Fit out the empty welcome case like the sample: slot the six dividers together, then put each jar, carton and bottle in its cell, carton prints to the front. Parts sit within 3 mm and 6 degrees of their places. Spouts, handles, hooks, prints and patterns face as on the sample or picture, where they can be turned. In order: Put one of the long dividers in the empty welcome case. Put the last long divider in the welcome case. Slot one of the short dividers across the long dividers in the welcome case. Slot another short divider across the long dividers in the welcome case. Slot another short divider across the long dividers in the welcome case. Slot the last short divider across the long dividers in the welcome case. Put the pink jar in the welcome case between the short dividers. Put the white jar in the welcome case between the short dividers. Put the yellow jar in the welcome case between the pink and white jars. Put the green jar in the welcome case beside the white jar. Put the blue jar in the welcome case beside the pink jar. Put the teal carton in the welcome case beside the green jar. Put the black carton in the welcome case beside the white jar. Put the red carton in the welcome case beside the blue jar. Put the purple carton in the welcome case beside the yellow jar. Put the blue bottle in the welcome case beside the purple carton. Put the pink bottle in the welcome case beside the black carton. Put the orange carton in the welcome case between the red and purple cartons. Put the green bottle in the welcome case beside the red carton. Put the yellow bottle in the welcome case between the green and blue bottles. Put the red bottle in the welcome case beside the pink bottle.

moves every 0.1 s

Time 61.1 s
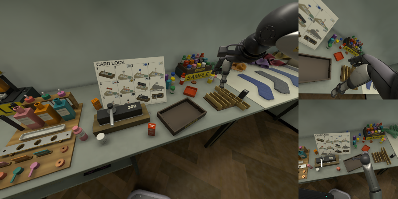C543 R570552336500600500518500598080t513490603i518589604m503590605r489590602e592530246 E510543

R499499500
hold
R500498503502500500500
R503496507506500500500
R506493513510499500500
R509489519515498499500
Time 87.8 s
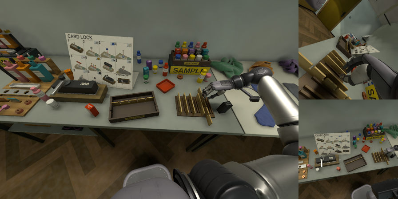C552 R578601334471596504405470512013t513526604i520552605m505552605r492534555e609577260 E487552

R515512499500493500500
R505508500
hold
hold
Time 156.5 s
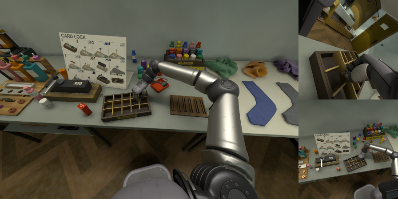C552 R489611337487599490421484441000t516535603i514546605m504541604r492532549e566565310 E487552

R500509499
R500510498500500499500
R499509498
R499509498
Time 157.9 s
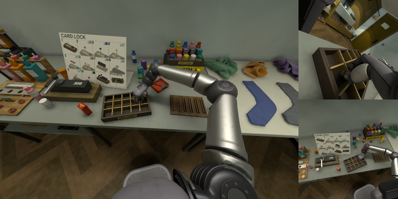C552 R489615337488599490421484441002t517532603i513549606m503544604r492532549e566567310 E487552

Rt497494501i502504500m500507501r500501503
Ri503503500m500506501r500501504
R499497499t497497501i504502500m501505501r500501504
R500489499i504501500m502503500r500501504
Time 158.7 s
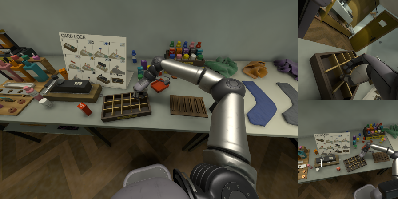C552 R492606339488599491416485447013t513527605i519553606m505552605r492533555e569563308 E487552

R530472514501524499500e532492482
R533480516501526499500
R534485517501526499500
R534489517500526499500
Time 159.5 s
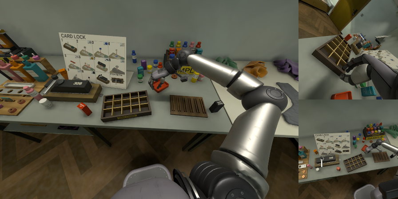C552 R513598350488599499401488500013t513527605i519553606m505552605r492533555e587560296 E487552

R534494517500526498500
R534495517500526498500
R534495517501527499500
R534495517500527499500
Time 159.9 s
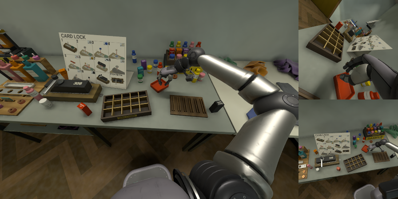C552 R524596355490599502405489529013t513527605i519553606m505552605r492533555e593560290 E487552

R533494517500527499500
R534494518500526498500
R534495518500526498500
R534495518500527498500e508504490
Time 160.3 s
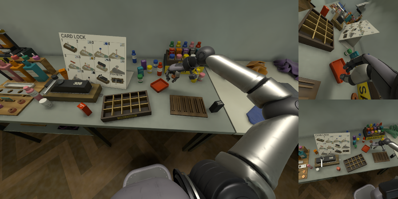C552 R535595361492600505417491554013t513527605i519553606m505552605r492533555e596560285 E487552

R534494518499527499500
R533494518499527499500
R533494518499527499500
R533495517499527499500
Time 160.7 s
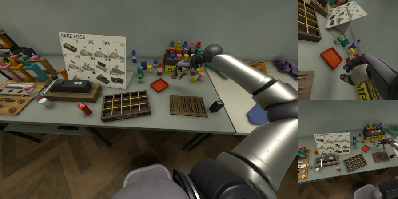C552 R546593367495600505436493576013t513527605i519553606m505552605r492533555e598560283 E487552

R534495518500527499500
R534494518499526498500
R534494518499526499500
R534494518499526499500
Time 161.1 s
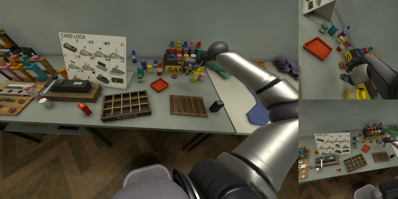C552 R557592373497600505460494591013t513527605i519553606m505552605r492533555e598559282 E487552

R534495518499527499500
R534494518499527499500
R534494518499527499500
R533494518499527499500
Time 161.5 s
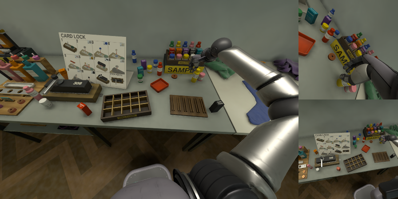C552 R568590379499600504488496599013t513527605i519553606m505552605r492533555e597557283 E487552

R533495517499527499500
R534495518499527500500e490495511
R534495518499527500500
R534498518499527500500
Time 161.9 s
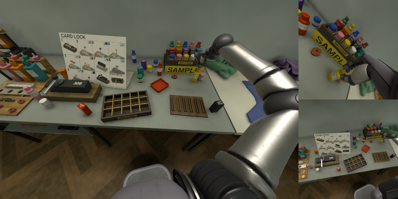C552 R579589384500600502517498598013t513527605i519553606m505552605r492533555e594555287 E487552

R534500518499526500500
R534505518499526500500
R533511517499526500500
R530523515499524500500
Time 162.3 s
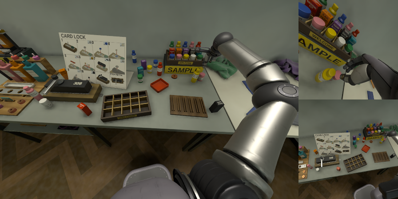C552 R590591390500600501544500590013t513527605i519553606m505552605r492533555e588554293 E487552

R524532513499520499500
R516531509500513499500
R508525504
R503514501
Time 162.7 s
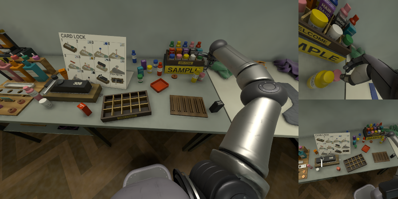C552 R595601393500600500556500583013t513527605i519553606m505552605r492533555e584556297 E487552

hold
R500502499
hold
hold
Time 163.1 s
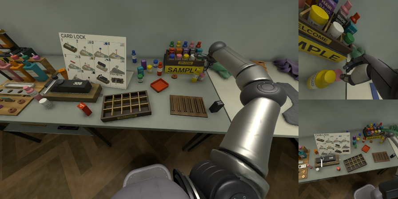C552 R595602393501600500557499582013t513527605i519553606m505552605r492533555e584557297 E487552

hold
hold
hold
hold
R499498498
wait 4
R500502499t500492500i501508500m500508500
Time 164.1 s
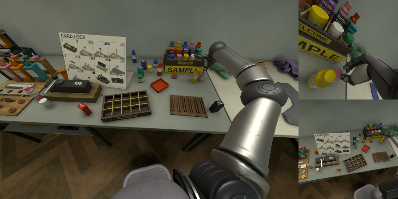C552 R595602393501600500557499582013t513527605i519553606m505552605r492533555e584557297 E487552

R500506499t500483500i501516500m500516500
R500509498m500515500
R499511498
R499513499
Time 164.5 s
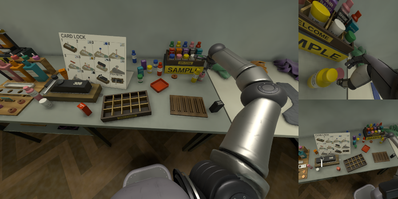C552 R595604392501600500557499582044t513511605i520568606m505568605r492533555e585557297 E487552

R499516499e502509501
R499517499
R499515499500500501500
R499510499
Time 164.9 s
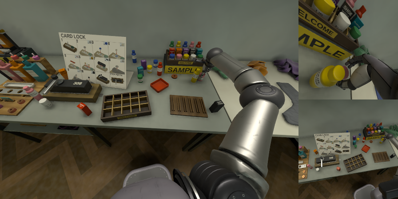C552 R595610392500600500557500582046t513510605i520568606m505569605r492533555e585560297 E487552

hold
hold
hold
hold
Rt500505500i500496500m500496500
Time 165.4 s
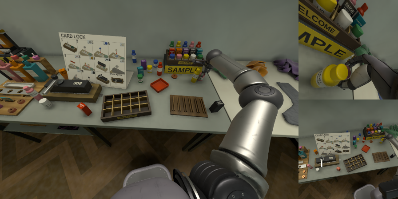C552 R595611392500600500557500582046t513510605i520568606m505569605r492533555e585560297 E487552

Rt500506500i500495500m500495500
Ri500494500m500495500
Rt500505500i500494500m500495500
Rt500504500i500493500m500495500
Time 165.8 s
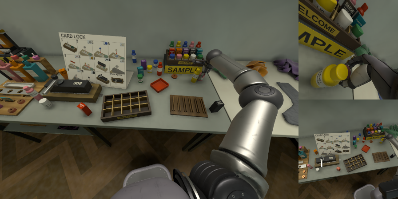C552 R595611392500600500557500582034t513516605i520562606m505563605r492533555e585560297 E487552

Rt500504500i500493500m500495500
Rt500499500i499499499m500495500
Rm500497500
Rt501509498i499493498m500498499
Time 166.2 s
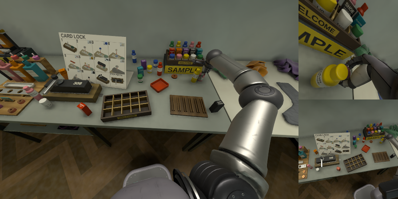C552 R595611392500600500557500582032t513514605i520560605m505559606r492533555e585560297 E487552

Rt501518496i499489498m500496498r500500498
R499497499m500495498
R499490499r500500497
R499479499
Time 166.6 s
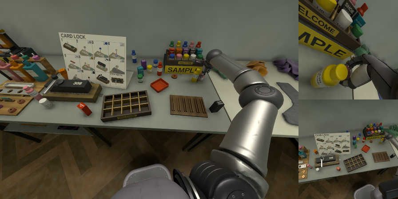C552 R595610392500600500557500582029t512517604i520559606m505558605r492533553e585560297 E487552

R499461499t502516497r500500498
R499445498r500500498
R495433496500499500500
R488429492500497500500t503517496i498489497m500494498r500500498
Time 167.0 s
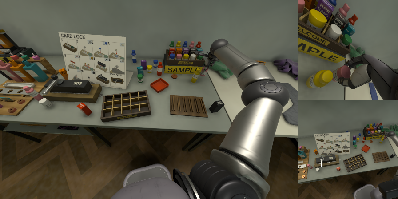C552 R595597392500600500557500582029t512517604i520559606m505558605r492533551e584555297 E487552

R474435485500494500500t503519495i498488497m500493497r500500498e502479489
R460445477500491500500t503521495i498487497
R448463471500488499500m499492498r500501498
R440480466500486499500
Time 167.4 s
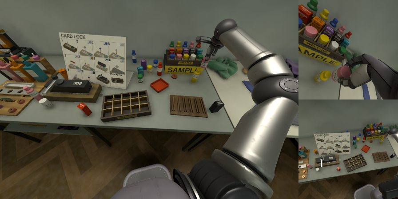C552 R585579387499600500550500587028t512517605i520559606m505558605r492534548e586549292 E487552

R435494463500484500500
R433502462500484500500
R432506462500483500500r500501499e512503488
R432508462499483500500e508504493
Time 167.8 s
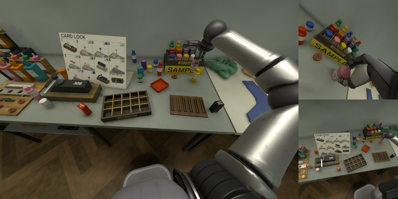C552 R565578376500600501534499594028t513517605i520559606m504558605r492535547e590547287 E487552

R431509462499483501500
R431509462499484501500
R432509462500484500500
R432509462500484500500
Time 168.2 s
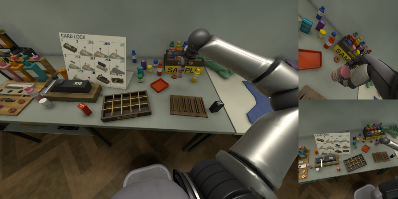C552 R544581365500600500517500598028t513517605i520559606m504558605r492535547e591547286 E487552

R432509462500483500500
R432509463499483501500e485490510
R432508463499483500500e482489512
R432508463499484500500e478488514
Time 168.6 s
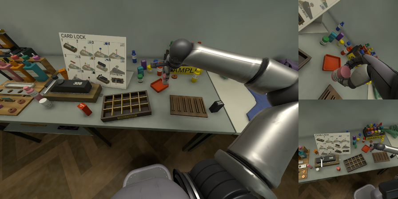C552 R525583355500600500502500600028t513517605i520559606m504558605r492535547e587544289 E487552

R432509462500484500500
R432509462500484500500
R433509462500484500500
R433509462499484501500e462486517
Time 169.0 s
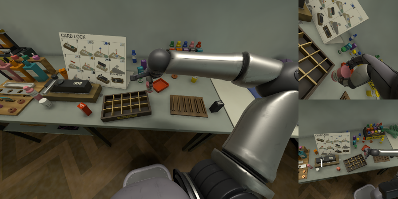C552 R501586342501600500482500598028t513517605i520559606m504558605r492535547e577538293 E487552

R432509462499483501500e458488517
R432509462499483501500e455489517
R432510463500483500500e451490515
R434512463500484500500e448492514
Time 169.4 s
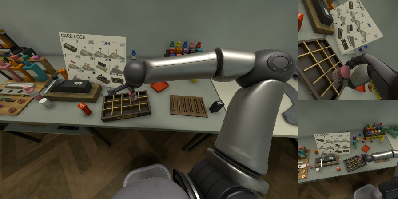C552 R481589330500600500465500594028t513517605i520559606m504558605r492535547e564535299 E487552

R440517466500486500500e450497513
R449522471500488500500
R465522480500491501500
R480519489500495501500t501520495i498486496m501493497r499501500
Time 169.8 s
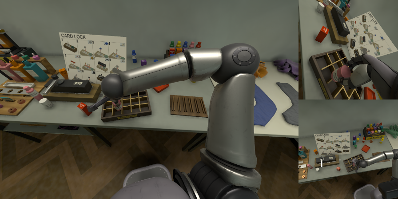C552 R464596321501600500452500588028t513517605i520559606m504558605r492535547e549534302 E487552

R492512495
hold
hold
Rt502517496i499488497m500494498
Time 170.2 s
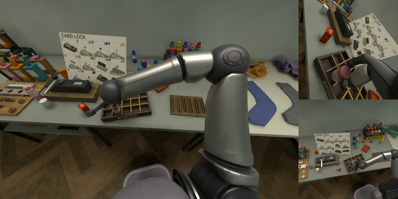C552 R462599320500600500450500587028t512517605i520559606m506558605r491536547e547535303 E487552

Rt502514497i499489497m500496499
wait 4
R500500500
hold
hold
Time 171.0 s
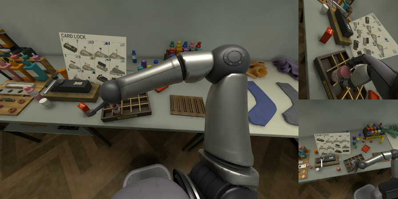C552 R462599320500600500450500587029t512517604i520558606m506558605r491536547e547535303 E487552

R500507500500503502500t503515497
R500514501501505504500
R499522501501505504500
R499525500
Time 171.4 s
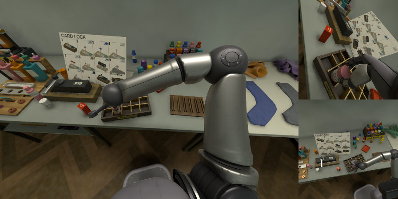C552 R462602320497600500454498589029t512517605i520558606m506558605r491536547e547536304 E487552

R499523500
R500516499
R500510499
R500505499
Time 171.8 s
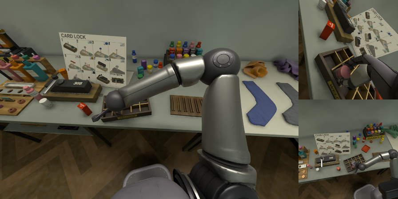C552 R462608321496600500455498589029t513517605i520558606m506558605r491536547e545538305 E487552

R499503499
hold
hold
Rt503516497m499495498
Rt503518496i498488497m499494498
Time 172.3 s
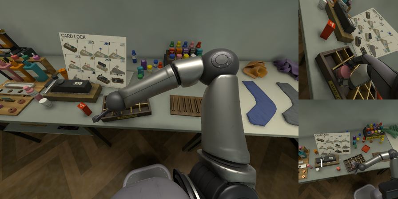C552 R462609321496600501455498589029t512517605i520558606m505558605r491536547e545538305 E487552

Rt503520495i498487496m500493498
Rt503521495i498486496
hold
Rt502516496i499490497m500495498
Rt501505499i500496499m500498499
Rt500499500i500501500m500501500
Rt500498500i500502500m500502500
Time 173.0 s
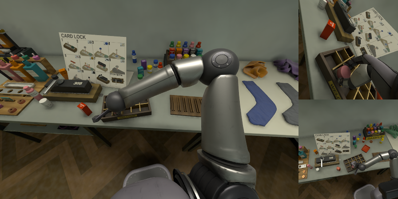C552 R462609321496600501455498589031t512515605i520560606m505559605r491536547e545538305 E487552

Rt500497500i499503500m500503500
Rt500496500i500504500m500504500
R500500500t500494500i500508500m500508500r500499504
Rt500497500i500506500r501497505
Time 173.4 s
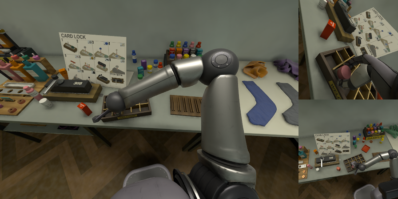C552 R462609320496600501455498589043t512510605i520566606m506565605r491536549e545538305 E487552

Rr501498506
Ri500501500r500499505
R499498499
R499491499r500500502e504500500
